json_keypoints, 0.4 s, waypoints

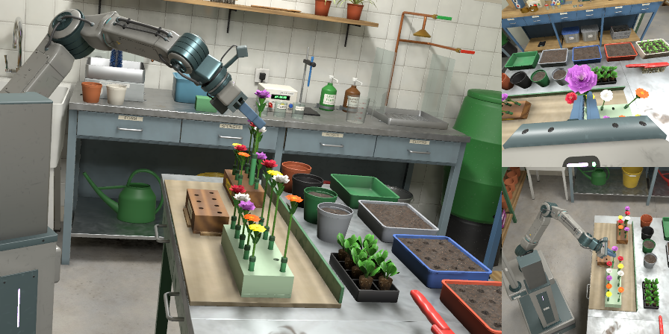R -335 -491 348, -39 -68 -62, -87 49 0, 5. Base. Camera -1358 470 637, 70 -66 -27, -65 -75 13
{"arm": {"points": [-289.1, -408.8, 422.4, -324.6, -497.1, 348.2, -346.1, -484.9, 348.1]}, "base": [0.0, 0.0, 0.000]}

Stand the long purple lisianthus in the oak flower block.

{"arm": {"points": [-145.7, -473.6, 399.2, -180.3, -562.1, 324.8, -203.2, -549.2, 324.7]}}
